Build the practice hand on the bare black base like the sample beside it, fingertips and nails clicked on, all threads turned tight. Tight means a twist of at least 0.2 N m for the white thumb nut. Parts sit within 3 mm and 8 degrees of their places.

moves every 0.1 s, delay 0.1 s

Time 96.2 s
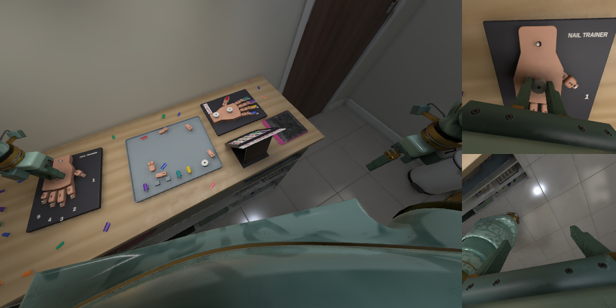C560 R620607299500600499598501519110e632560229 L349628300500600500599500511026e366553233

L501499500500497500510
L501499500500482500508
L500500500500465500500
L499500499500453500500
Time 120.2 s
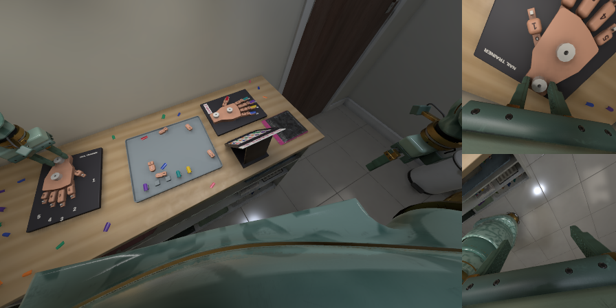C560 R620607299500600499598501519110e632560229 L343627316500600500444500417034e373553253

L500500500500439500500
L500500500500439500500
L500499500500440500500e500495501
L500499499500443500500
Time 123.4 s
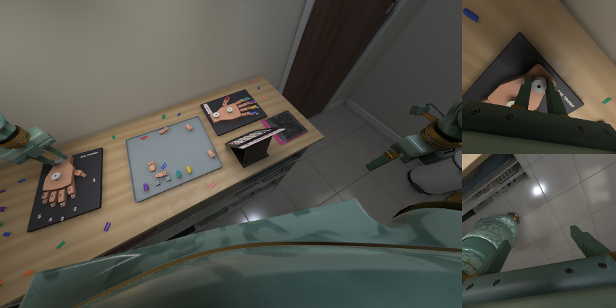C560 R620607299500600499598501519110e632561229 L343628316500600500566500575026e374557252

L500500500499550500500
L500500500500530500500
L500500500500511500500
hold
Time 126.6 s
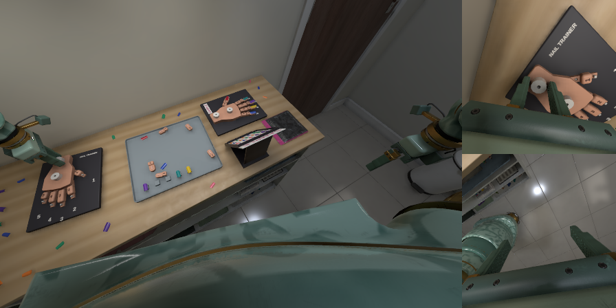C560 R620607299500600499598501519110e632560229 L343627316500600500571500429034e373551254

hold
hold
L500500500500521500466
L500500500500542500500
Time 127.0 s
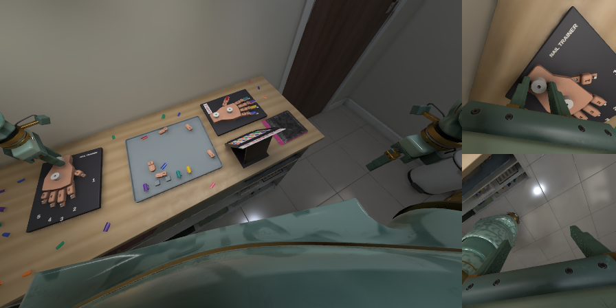C560 R620607299500600499598501519110e632560229 L343627316500600500563500422025e373551254

L500500500500554500500
L500500500500559500500
L500500500500561500500
L500500500500561500500
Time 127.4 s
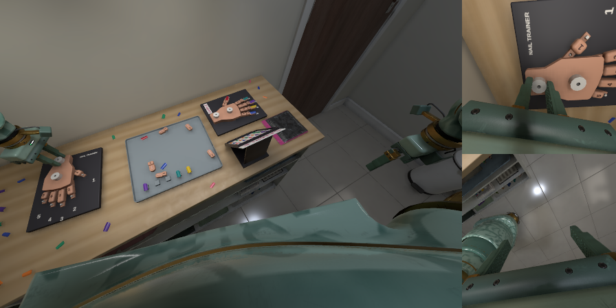C560 R620607299500600499598501519110e632560229 L343627316500600500484500401025e373553253

L500500501500561500500
L500500501500561500500
L500500501500561500500e500500502
L500500501499561500500
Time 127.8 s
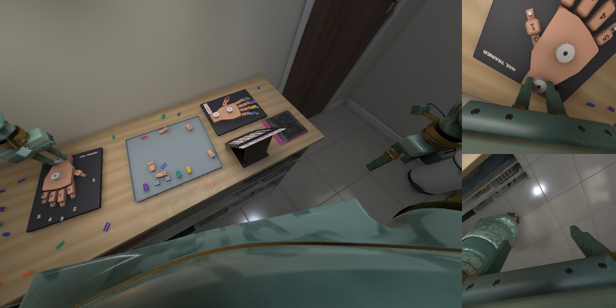C560 R620607299500600499598501519110e632560229 L343627316500600500419500441025e373554252

L500500501499561500500
L500500501500561500500
L500500501500561499500
L500500501500561499500
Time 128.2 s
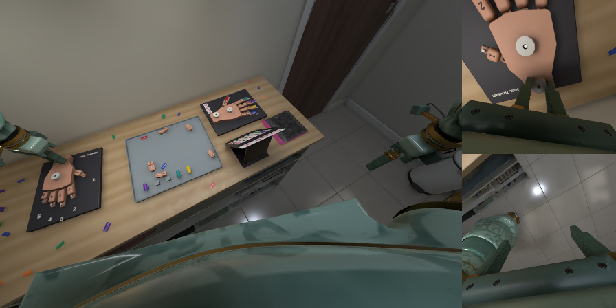C560 R620607299500600499598501519110e632560229 L343628316500600500407500538025e373555253

L501500501500561499500
L501500501500562500500e500500501
L501500501500562500500
L501500501500561500500
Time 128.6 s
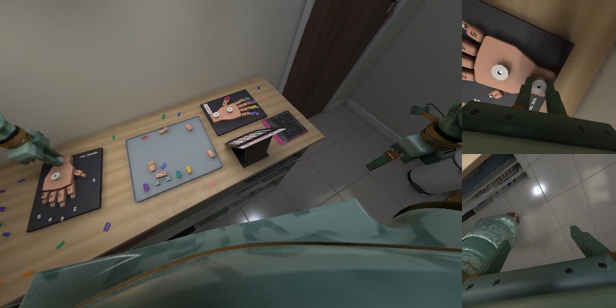C560 R620607299500600499598501519110e632561229 L343628316500600500461500592024e374556252

L501500501499561500500
L501500501499561500500
L501500501499561500500
L501500500500561500500
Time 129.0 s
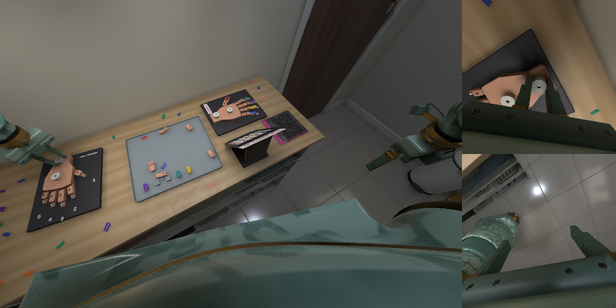C560 R620607299500600499598501519110e632560229 L343628316500600500548500588024e374557252

L501500500500557500500e498499500
L501500500500550500500
L501500500499530500500
L501500500499511500500
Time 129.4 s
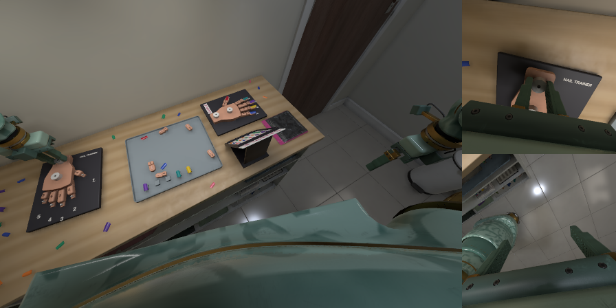C560 R620607299500600499598501519110e632560229 L343628316500600500596500528024e374557252

L501500500500502500500
hold
hold
L500500500500479500510
L500500500500458500500
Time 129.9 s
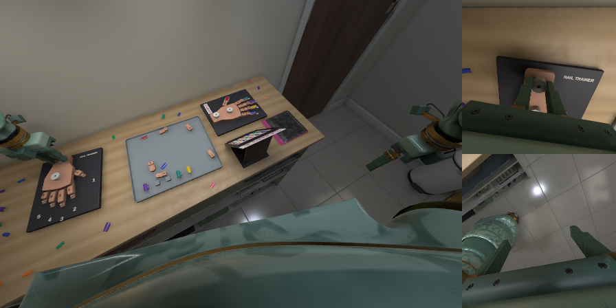C560 R620607299500600499598501519110e632560229 L343628316500600500597500526024e374557252

L500499500501445500500
L500499500501441500500
L500500499500439500500
L500500500500439500500
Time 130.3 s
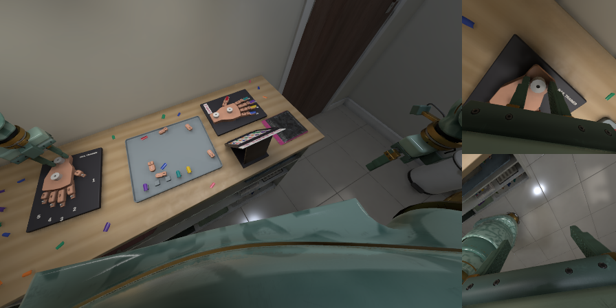C560 R620607299500600499598501519110e632560229 L343628316500600500555500583034e374557252

L500499500500439500500e499495500
L500499499500439500500
L500499499500439500500
L500500500500439501500
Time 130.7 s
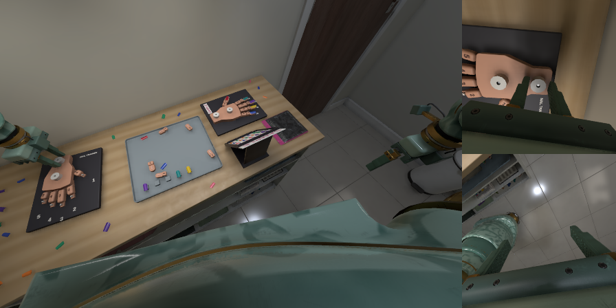C560 R620607299500600499598501519110e632560228 L343627316500600500469500595034e374556253

L500499500500439501500
L501499500500439500500
L500499499501439500500
L500500499501439500500e498495500
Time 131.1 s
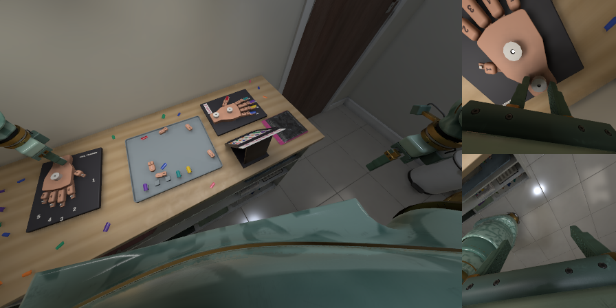C560 R620607299500600499598501519110e632560228 L343627316500600500403500525034e373555253

L500500499500439500500
L500499500500439500500
L500500500500439500500
L500500500500439500500
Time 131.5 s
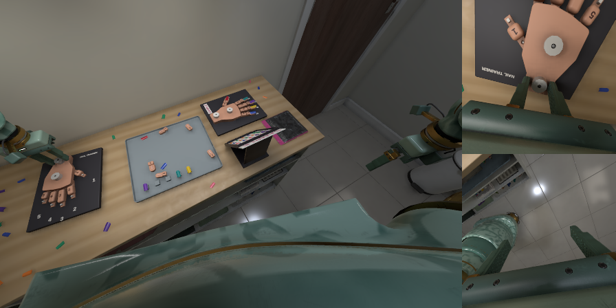C560 R620607299500600499598501519110e632560229 L343628316500600500420500440034e373554253

L500500500501439500500
L500499500501439501500
L500499499500439500500e499494500
L500500499500440500500
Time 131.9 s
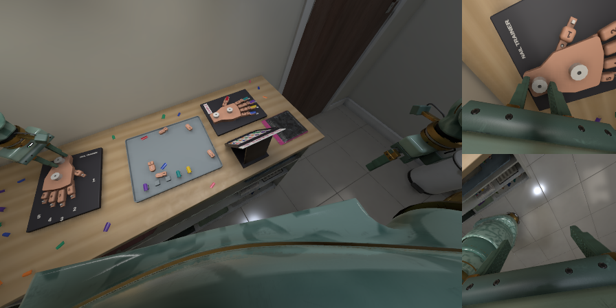C560 R620607299500600499598501519110e632560229 L343628316500600500486500401034e373554253

L500499500500443500500
L501499500501450500500
L500500500500469500500
L500500499500489500500
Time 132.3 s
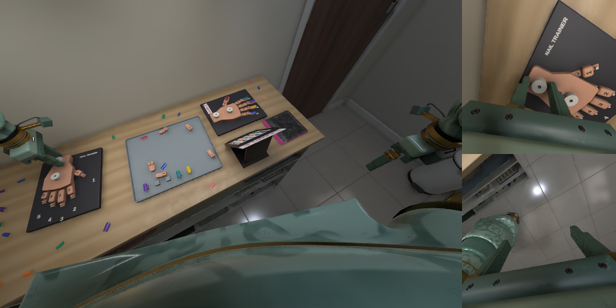C560 R620607299500600499598501519110e632560228 L343627316500600500563500423034e373552253

hold
hold
L500500500500520500466
L500500500500541500500
